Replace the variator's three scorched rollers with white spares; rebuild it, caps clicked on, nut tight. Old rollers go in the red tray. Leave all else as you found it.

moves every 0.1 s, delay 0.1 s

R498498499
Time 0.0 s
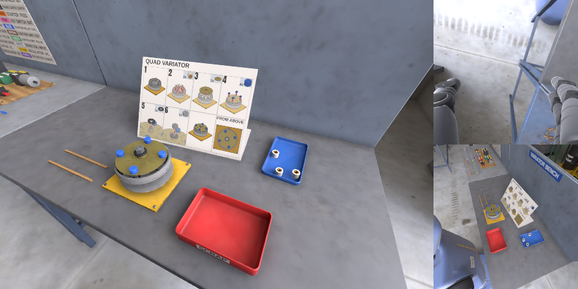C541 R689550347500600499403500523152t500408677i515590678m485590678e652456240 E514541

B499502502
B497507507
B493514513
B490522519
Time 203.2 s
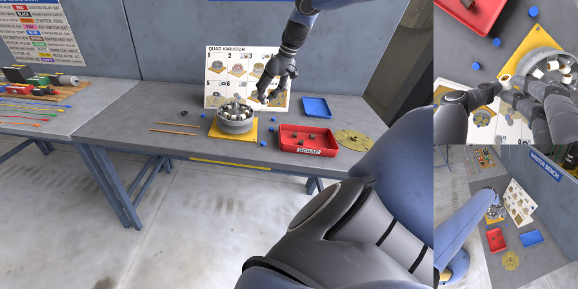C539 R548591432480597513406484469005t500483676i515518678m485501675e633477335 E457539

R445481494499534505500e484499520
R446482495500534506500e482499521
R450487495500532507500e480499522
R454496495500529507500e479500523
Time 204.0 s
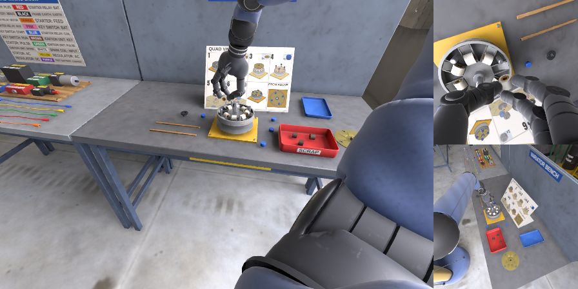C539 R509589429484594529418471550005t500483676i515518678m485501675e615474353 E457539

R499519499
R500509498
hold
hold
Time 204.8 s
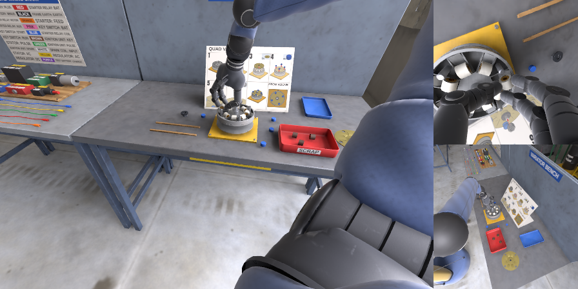C539 R508598429484594529421470553005t500483676i515518678m485501675e614479358 E457539

R500504499
R500502498i500486495m500499500
R500501498
R500501497
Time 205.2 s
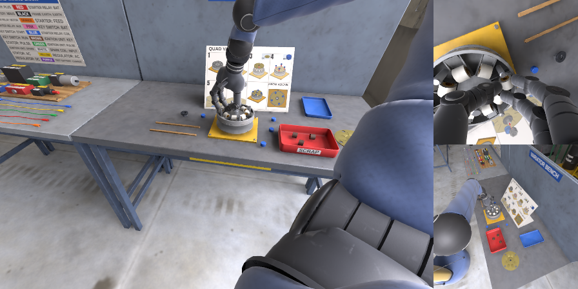C539 R508600429484595528422470554004t500483676i515518678m485501675e614481359 E457539

R499500496
R499500495
hold
R500500498
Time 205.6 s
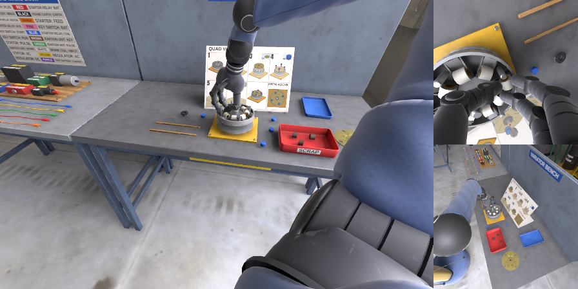C539 R507600428483594529422470554004t500483676i515518678m485500675e614481359 E457539

R500500499
hold
hold
Rt500504499i500493498
Rt500501500i500499500
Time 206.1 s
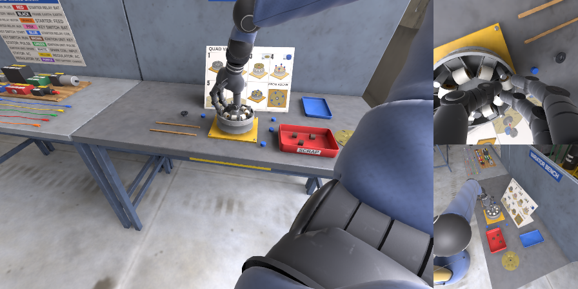C539 R507600428483594528422470554004t500483676i515518678m485500675e614481359 E457539

R500500499t500498500i500502500m500502500
Rt500497500i500503500m500503500
Rt500496500i500503500m500505500
R500499498t500491501i500507500m500513502
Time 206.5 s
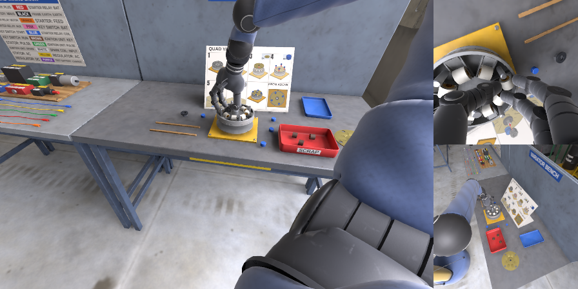C539 R508600429483594528422470554007t500482676i515521678m485502675e614481359 E457539

Rt500489501m500518503
Rt500488502i500502500m500517503
Rt500488502i500498500
Rt500488503m500506501
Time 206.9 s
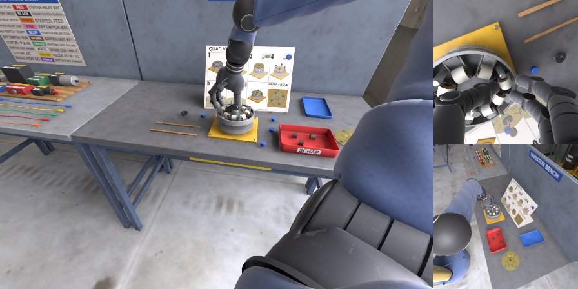C539 R508600429484594528421470554023t500478675i515526678m485519678e614481359 E457539

R500496497t500487502
R501488497t500487503
R501482497t500489502
R500480498t500498501
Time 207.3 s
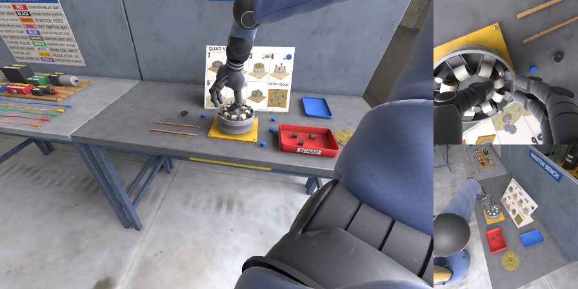C539 R508597428484594528421470554034t500467677i515524678m485523678e614480358 E457539

R499485499t500504500
R499492499t500509500
Rt500509499
hold
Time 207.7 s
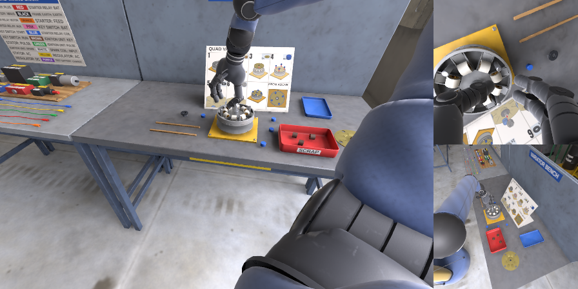C539 R508592428484595528421470554030t500471677i515524678m485523678e615478356 E457539

hold
R500488498e498495496
R500478498
R499474498
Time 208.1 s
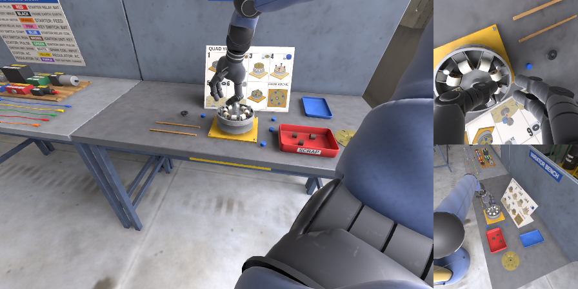C540 R508590428484595528422470554026t500475677i515524678m485523678e614476355 E457539

R500478499
R500486499
hold
R500499499
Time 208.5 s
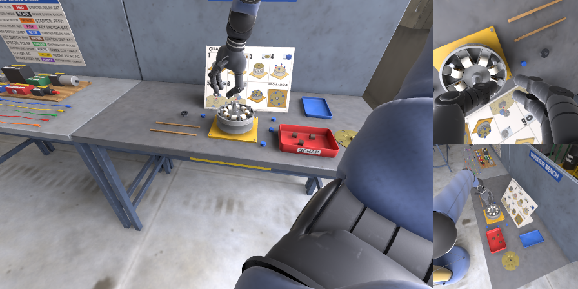C539 R508582428483594528422470554026t500475677i515524678m485523678e614473352 E457539

hold
Rm500501500
Rt500491504i500510503m500510503
Rt500473507i500531506m500531506
Rt500447503i500550503m500547503
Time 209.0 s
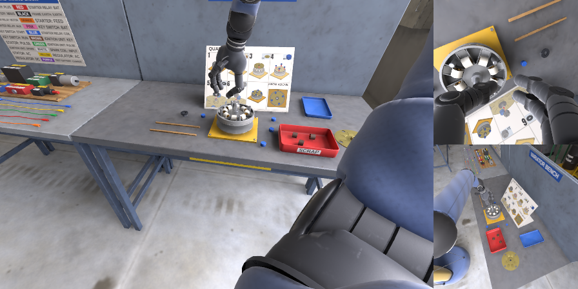C539 R508582428484595528422470554029t500473677i515525679m485525679e614473352 E457539

Rt500444497i500551498m500556497
Rt500461494i500536495
Rt500481495i500522495m500523495
Rt500493497
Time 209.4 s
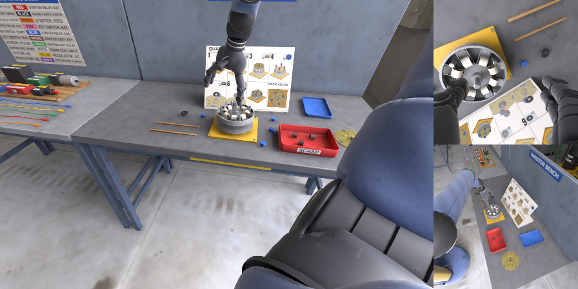C539 R508582428484595528422470554144t500415679i515580681m485583681e614473352 E457539

Ri500505498
R500498498t500503499i500497499m500496499
R503495498500499499500t500511500i500489500m500488500
R507492497500498499500t500512500i500489500
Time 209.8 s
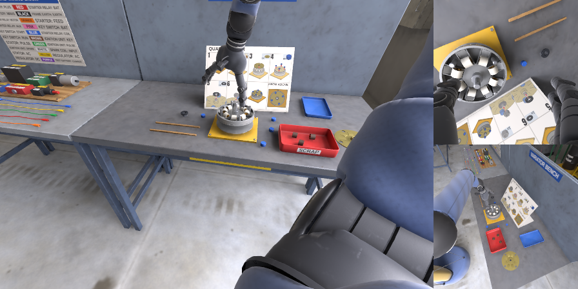C539 R508582428484595528422470554152t500409677i515589678m485589678e614473352 E457539

R514494496500495498500t500511499i500489499m500489499
R522498494500492497500t500508499i500490499m500490499
R528502493500490496500t500506500i500489500m500489500
R532505492500489495500t500505500i500488500m500488500
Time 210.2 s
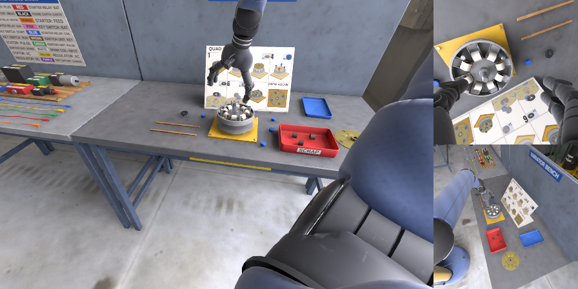C539 R514581427484595527417473548127t500424677i515574678m485574678e619473348 E457539

R534506492500489495500t500506500i500488500m500487500
R534506492499489495500t500507500i500488500m500488500e518505484
R534506492499488495500t500508500i500488500m500488500e516503483
R534506492499488495500t500509500i500488500m500488500e516503484
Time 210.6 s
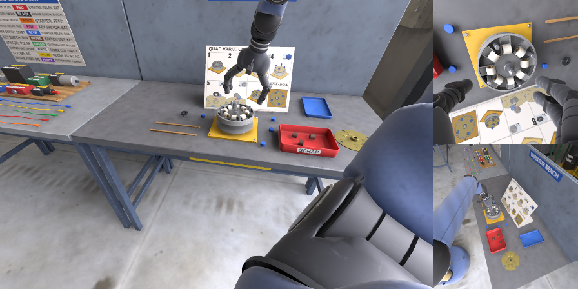C539 R530584424486596523407479531103t500432677i515558678m485558678e630476339 E457539

R535506492500489495500t500509500i500488497m500488496e515503484
R535506492500489495500t500509500i500488491m500488491e513502483
R534506492499488496500t500509500i500487485m500487484e511501483
R534506492499488496500t500509500i500488485m500488486
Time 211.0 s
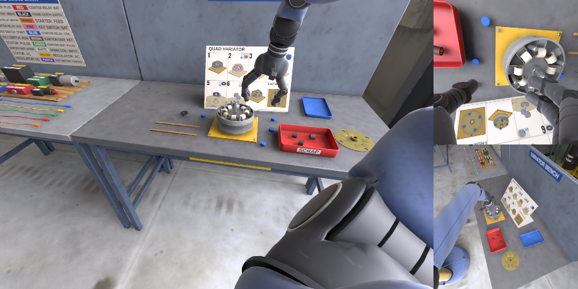C539 R544587422488597521402484516080t500442677i515544675m485544674e635477333 E457539

R535506492499488495500t500511495i500489490m500489491
R534506492499489495500t500512490i500491496m500491497
R534506492499489496500t500512485i500496499m500497499
R534506492499488496500t500512486i500497500m500497499
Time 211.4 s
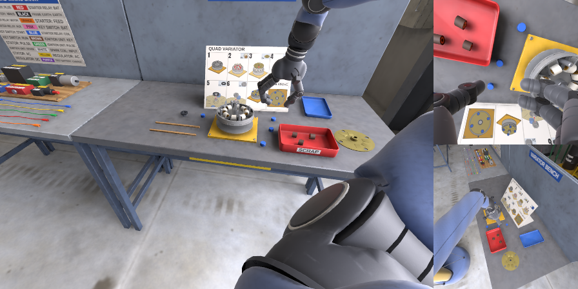C539 R559591419490598517401490497052t500455672i515530660m485530661e639476325 E457539

R535506492499488496500t500510491i500498500
R534506492499488496500t500508496
R534506493499488496500t500502502
R535506493499488496500t500496504i500498500m500497500e500494488
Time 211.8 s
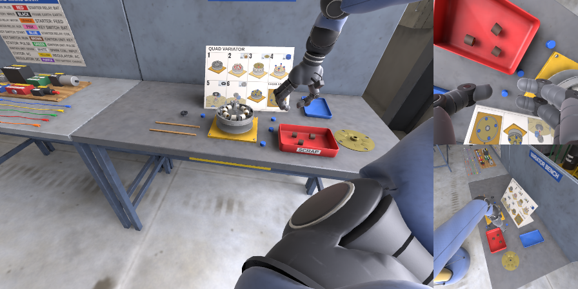C539 R574594416491599514402495479036t500469658i515527660m485527660e642475317 E457539

R534506492499488497500t500502500i500500501m500499500e500494489
R534506491499488497500t500504498i500501500
R534506492498488497500i500501500
R534506493498488497500
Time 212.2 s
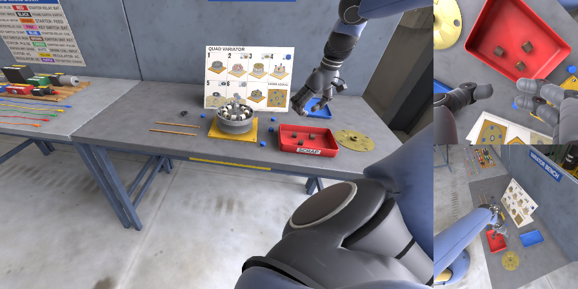C539 R590598413493599511408498461033t500470660i515526660m485526660e643472310 E457539

R534506493499489497500
R534507492499488497500
R535506492498488497500
R534506492498488497500
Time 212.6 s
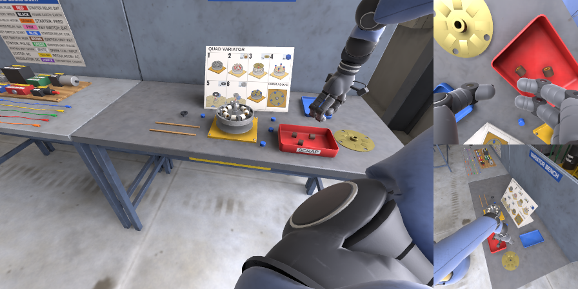C539 R605602411495600507417500444032t500472659i515527660m485526660e643471306 E457539

R533506492499488497500
R534506492499488497500
R534506492498488498500
R534507493498488498500
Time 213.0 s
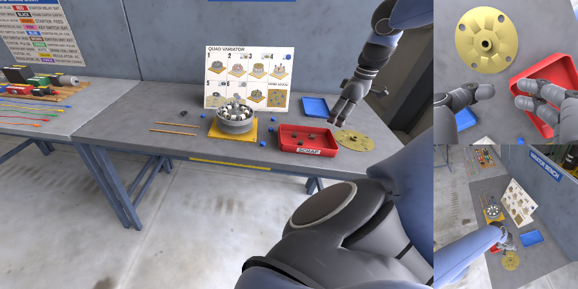C539 R620605408497600504429501430032t500472659i515527660m485526660e642468304 E457539

R531508494499489498500
R528510494499490498500
R522512494499492498500
R515514496499494498500
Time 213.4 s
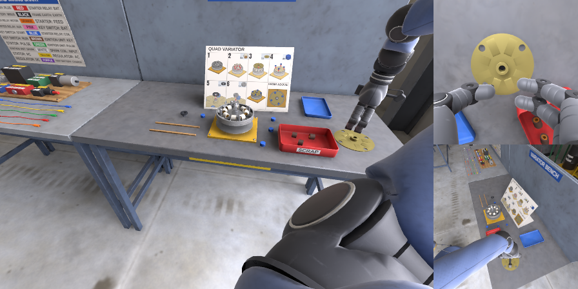C539 R635609405499600501442500418032t500472659i515527660m485526660e641468305 E457539

R508512498
R504509498500499499500
hold
R499500499
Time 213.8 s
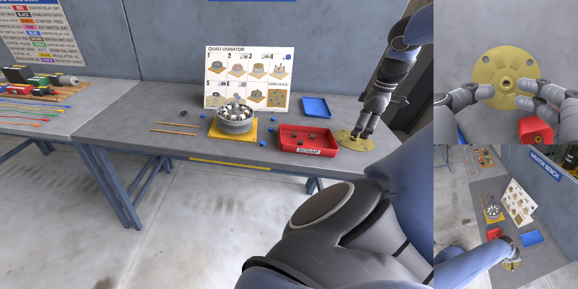C539 R639615404500600500447500415032t500472659i515527660m485526660e641469307 E457539

hold
hold
hold
hold
R499508500
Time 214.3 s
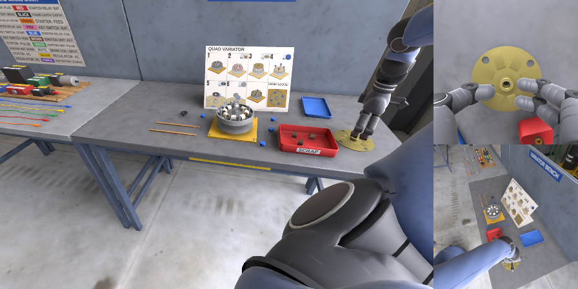C539 R639616404500600500447500415032t500472659i515527660m485526660e641469307 E457539

R499517500
R499518500500501500500
R499513500
R499506499
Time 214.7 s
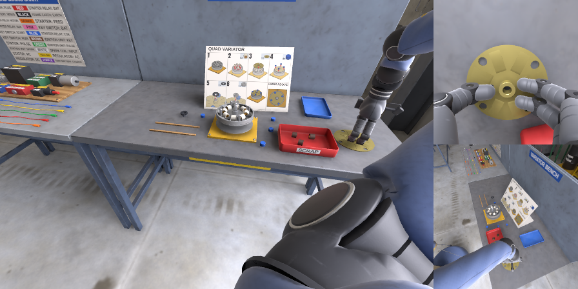C539 R639622404500600500447500415032t500472659i515527660m485526660e643472310 E457539

hold
hold
hold
Rt500504500i500496500m500496500
Ri500495500
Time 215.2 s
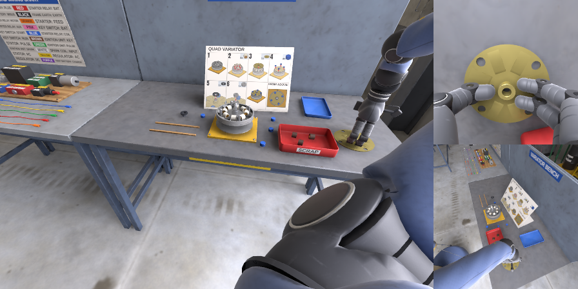C539 R639623404500600500447500416032t500472659i515527660m485526660e643473311 E457539

Rt500504500i500495500m500496500
Rt500503500i500495500m500496500
Rt500503500i500495500m500496501
Rt500503500i500495500m500496501
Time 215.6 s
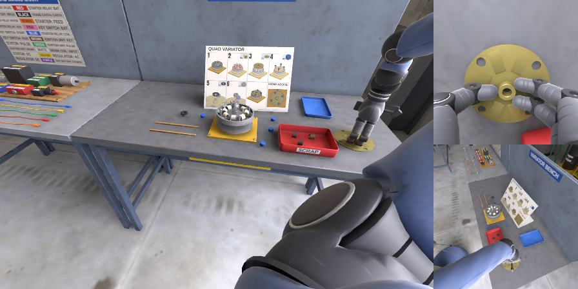C539 R639623404500600500447500416023t500476659i515521660m485521660e643473311 E457539

Rt500504500i500495500m500495500
Rt500499500i500501500m500495500
Rt500502498i500497498m500497498
Rt500509494i500492495m500492495
Rt500514492i500489494m500490494
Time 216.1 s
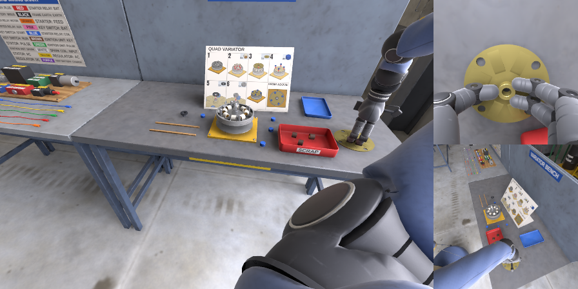C539 R639623404500600500447500415017t500478659i515518660m485517661e643473311 E457539

R499493499t500513493
R499487499i500488495m500489495
R499483499t500513493m500488494
R499482499t500514493i500485493m500486493
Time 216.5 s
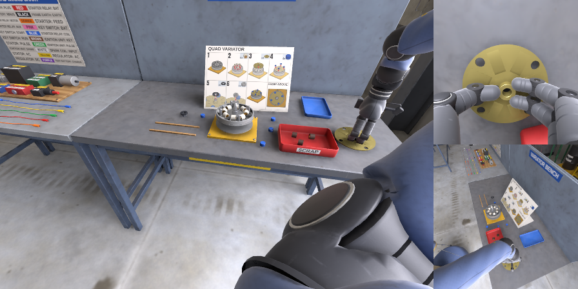C539 R639621404500600500447500416015t500480657i515518660m485517661e643472309 E457539

R500486499t500516491i500484491m500485491
Rt500517491i500483491m500484491
hold
hold
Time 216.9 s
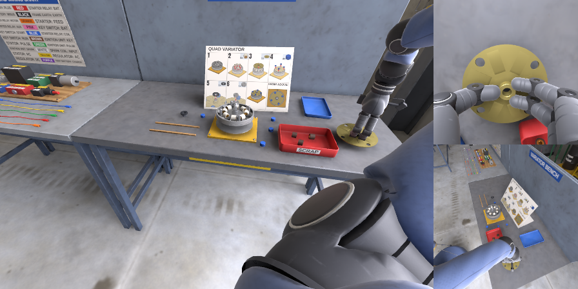C539 R639617404500600500446500416015t500480658i515518661m485517661e642470308 E457539

hold
R495485500
R489473501
R473468504499500500500
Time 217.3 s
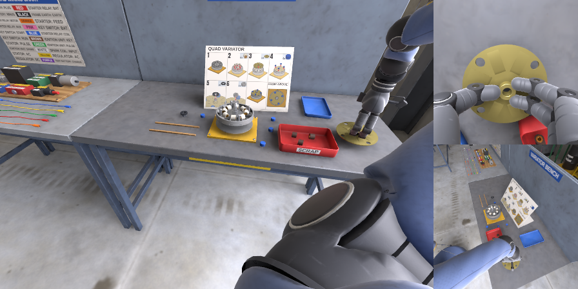C539 R637612405500600500446500416015t500480658i515518661m485517661e640467306 E457539

R457470507
R446476510499500501500e503509512
R441482511e506515518
R440484512499500501500
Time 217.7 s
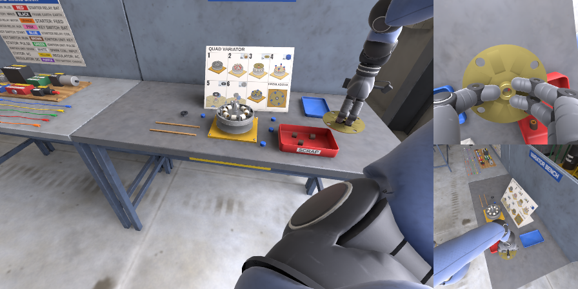C539 R619602408500600499446499416014t500480658i515518661m485517661e639466308 E457539

R438484511498500501500
R437484511
R437485511499500501500t500516491i500483489m500484489
R439485510
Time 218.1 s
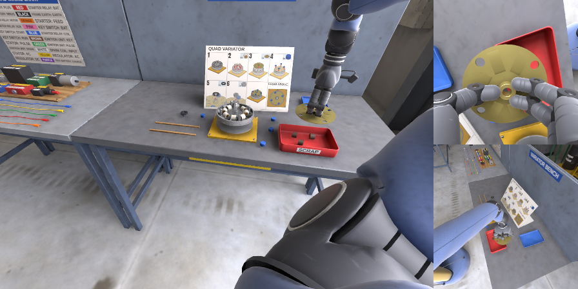C539 R592596413500600498446498416014t500480658i515518661m485517661e634466318 E457539

R439484511499500502500
R439484511498500502500
R438484510e474499534
R438484510499500501500e471497532
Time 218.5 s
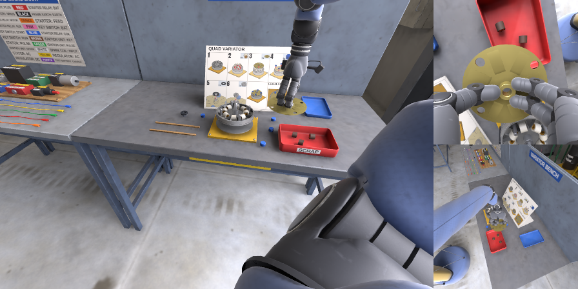C539 R565590418499600495446496416015t500480658i515518661m485517661e625466331 E457539

R439484510e469497531
R439484511499501502500e467497530
R440486510e465497529
R445493510e467500529
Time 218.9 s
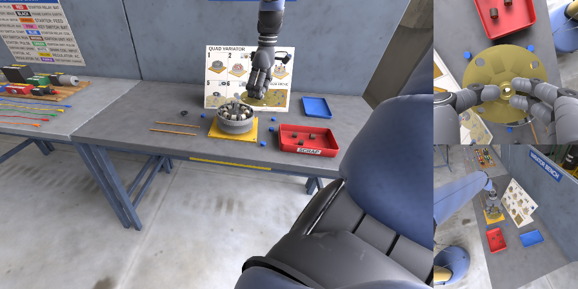C539 R538585423499600494445494417015t500480658i515518661m485517661e610463344 E457539

R451502509e471504528
R468512506500500502500e482510524
R485517502
R496510500
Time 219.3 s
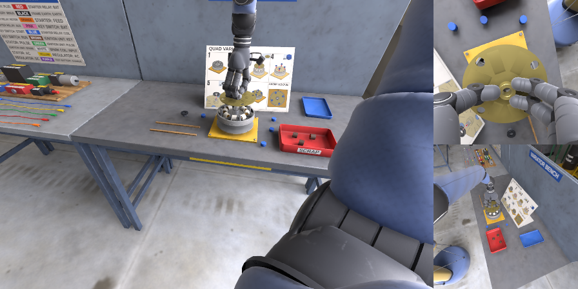C540 R520590426498600493445493417015t500480658i515518661m485517661e597464356 E457539

R500501498500500501500
Rt500515492i500482489m500483489
hold
R500498499
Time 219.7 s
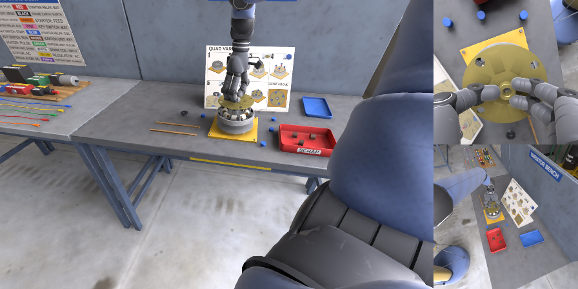C539 R520591426498600493445493417015t500480658i515518661m485517661e597465356 E457539

R500502499
R500506498
R500506497
R500504498
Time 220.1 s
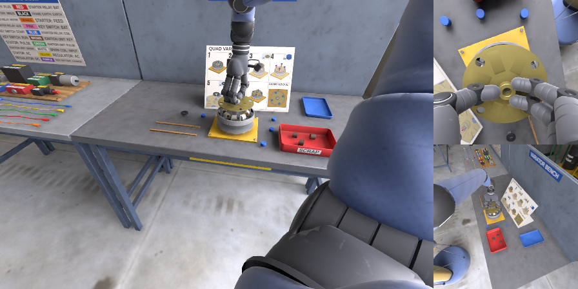C540 R520593426498600493445493417015t500480658i515518661m485517661e597466357 E457539

hold
R499500498
hold
hold
R499502498
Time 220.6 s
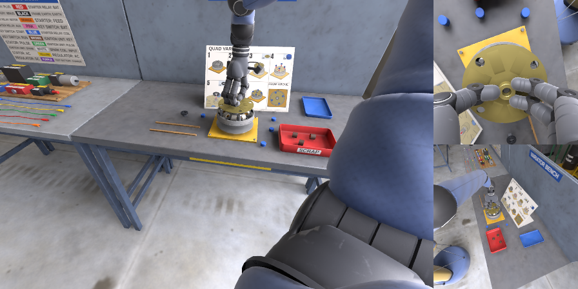C540 R520595426498600493445493417015t500480658i515517661m485517661e597467358 E457539

R499507498
R500509499
R500509499
R500507499
